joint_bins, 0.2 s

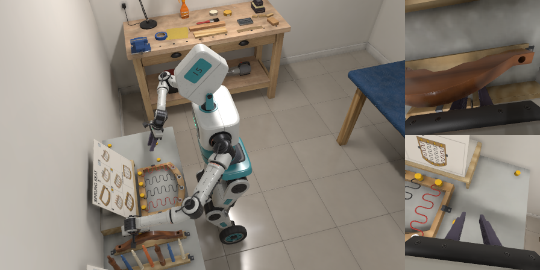R joints 75 52 -92 130 -129 78 73, 429 -167 89, 40 6 -92, 17 -99 1, 42. L joints 69 49 -81 58 -79 74 95, 546 362 17, 1 -31 -95, 100 2 0, 24. Torso joints 345. Base. Camera 282 1168 1568, -10 -67 -74, -98 20 -6

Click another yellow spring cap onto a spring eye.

124 162 128 132 140 111 96 83 131 132 128 136 128 132 131 24 128 128 128 128
